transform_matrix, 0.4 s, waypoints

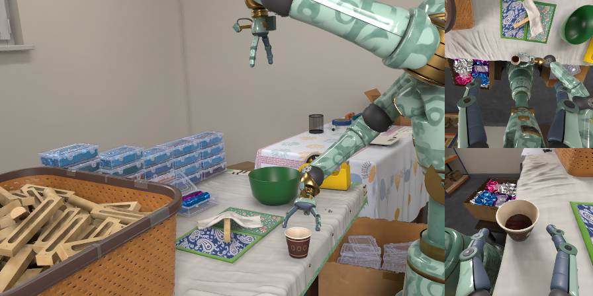R 330 29 61, -14 88 -45, 99 15 0, 71, tips 0 -43 98, 0 39 99. L 410 46 463, 0 0 -100, 0 -100 0, 83, tips 0 50 96, 0 -49 97. Camera -28 971 503, 50 -83 -23, -86 -50 -6
right matrix: -0.069 0.988 -0.136 0.330 0.450 0.152 0.880 0.029 0.891 -0.001 -0.455 0.061; gripper: 0.071; thumb: 0.000 -0.043 0.098; index: 0.000 0.039 0.099
left matrix: 1.000 0.000 -0.003 0.410 0.000 -1.000 0.002 0.046 -0.003 -0.002 -1.000 0.463; gripper: 0.083; thumb: 0.000 0.050 0.096; index: 0.000 -0.049 0.097

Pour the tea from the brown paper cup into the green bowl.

right matrix: -0.069 0.989 -0.135 0.326 0.451 0.151 0.880 0.059 0.890 0.000 -0.456 0.041; gripper: 0.080; thumb: 0.000 -0.046 0.096; index: 0.000 0.046 0.097
left matrix: 1.000 0.000 -0.002 0.410 0.000 -1.000 0.001 0.046 -0.002 -0.001 -1.000 0.463
